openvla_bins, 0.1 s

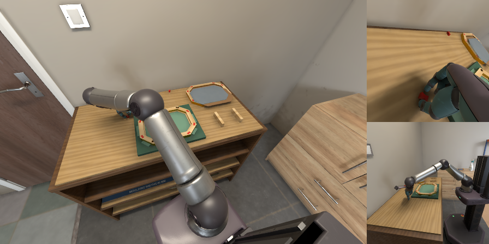R -337 -43 822, 0 68 73, 63 -57 53, 9, tips 15 30 125, 16 64 126, 6 43 74, -10 40 66, -22 39 60. Base. Camera 602, 0 -68 -73

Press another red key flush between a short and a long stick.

129 129 128 128 128 128 10 128 133 128 128 123 128 128 128 128 128 128 128 128 128 128 128 128 128
